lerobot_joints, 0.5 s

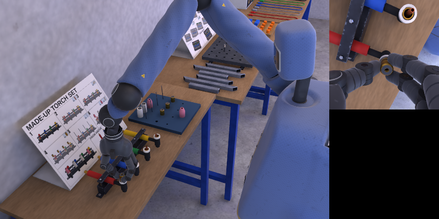R joints 138 -11 -115 101 -45 39 5, 555 306 86, 0 0 -100, -92 -39 0, 7, tips 0 -15 176, 15 15 177, -15 13 178. Torso joints 505. Base. Camera -79 963 998, 45 -68 -58, -86 -52 -5
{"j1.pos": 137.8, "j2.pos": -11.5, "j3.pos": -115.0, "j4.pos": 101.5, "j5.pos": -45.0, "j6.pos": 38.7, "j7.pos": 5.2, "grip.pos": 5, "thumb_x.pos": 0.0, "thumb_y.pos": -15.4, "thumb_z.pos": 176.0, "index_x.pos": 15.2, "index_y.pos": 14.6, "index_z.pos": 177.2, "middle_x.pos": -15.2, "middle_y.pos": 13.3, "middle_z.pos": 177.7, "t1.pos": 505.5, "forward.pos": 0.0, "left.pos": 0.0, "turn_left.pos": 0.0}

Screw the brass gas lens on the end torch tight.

{"j1.pos": 131.8, "j2.pos": -9.1, "j3.pos": -108.8, "j4.pos": 100.8, "j5.pos": -55.9, "j6.pos": 35.4, "j7.pos": 54.3, "grip.pos": 0, "thumb_x.pos": 0.0, "thumb_y.pos": -0.5, "thumb_z.pos": 169.1, "index_x.pos": 15.2, "index_y.pos": 4.6, "index_z.pos": 173.2, "middle_x.pos": -15.2, "middle_y.pos": 0.6, "middle_z.pos": 171.9, "t1.pos": 505.2, "forward.pos": 0.0, "left.pos": 0.0, "turn_left.pos": 0.0}
